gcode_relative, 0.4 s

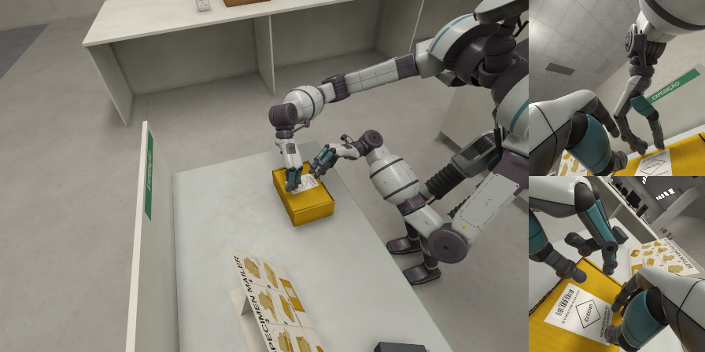R 766 6 109, 17 9 -98, -6 100 8, 26, tips 25 35 153, 30 82 154, 5 82 154. L 668 13 147, 78 32 -54, -47 -28 -84, 15, tips 21 -33 153, 23 -83 155, 8 -54 93. Base. Camera 914 739 904, -5 -70 -71, -98 15 -8

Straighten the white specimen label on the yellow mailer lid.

T1 G91 G1 X7.5 Y-26.1 Z26.6 A0.0 B0.0 C0.0 S27.2
T1 M100 (thumb) -3.3 -0.9 -0.2
T2 G91 G1 X-19.8 Y87.6 Z6.0 A-5.2 B4.6 C-6.4 S19.9
T2 M100 (thumb) -0.2 3.2 0.0
T2 M100 (index) 0.5 -2.4 0.0
